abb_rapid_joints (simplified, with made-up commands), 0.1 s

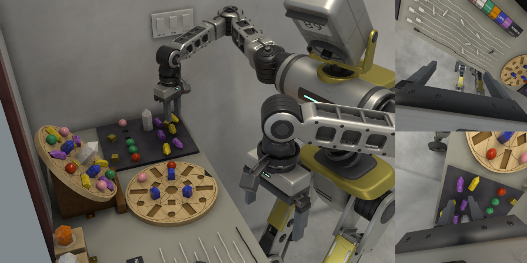R joints 74 112 -79 124 -87 84 89, 244 -461 931, 0 1 -100, 97 23 0, 33. L joints 128 38 -109 83 -62 99 -137, 470 210 1130, 0 0 -100, 0 -100 0, 110. Torso joints 387. Base. Camera 931 624 1728, -49 -67 -56, -80 60 -3
T_ROB_R: MoveAbsJ [73.9,112.1,-78.7,124.3,-86.7,83.7,89.5], v10, fine, tool0;
T_ROB_R: g_MoveTo 32.9;
T_ROB_L: MoveAbsJ [127.6,37.7,-109.2,83.2,-61.7,98.5,-137.3], v10, fine, tool0;
T_ROB_L: g_MoveTo 110.0;
Set_torso [386.5];
Set_base [0.0,0.0,0.0];

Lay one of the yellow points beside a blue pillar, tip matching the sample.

T_ROB_R: MoveAbsJ [72.9,115.1,-80.6,121.7,-86.7,81.0,93.3], v200, fine, tool0;
